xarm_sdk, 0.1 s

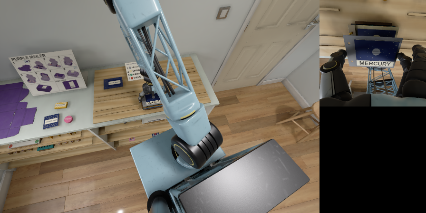R 501 -14 105, 0 0 -100, -26 -97 0, 148, tips 0 -87 176, 30 111 167, 0 84 178, -30 110 168. Camera -1 174 939, 44 -21 -87, -44 -90 0
arm.set_servo_cartesian([500.8, -14.4, 104.9, 179.8, -0.1, -14.8])
arm.set_gripper_position(824)
arm.move_thumb(0.0, -87.2, 175.7)
arm.move_index(30.3, 111.2, 167.2)
arm.move_middle(0.0, 83.7, 177.9)
arm.move_ring(-30.3, 110.4, 167.7)

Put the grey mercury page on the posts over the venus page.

arm.set_servo_cartesian([503.6, -15.6, 104.8, 179.9, -0.1, -14.9])
arm.set_gripper_position(743)
arm.move_thumb(0.0, -83.6, 176.5)
arm.move_index(30.3, 111.1, 167.1)
arm.move_middle(0.0, 78.0, 179.6)
arm.move_ring(-30.3, 110.4, 167.8)
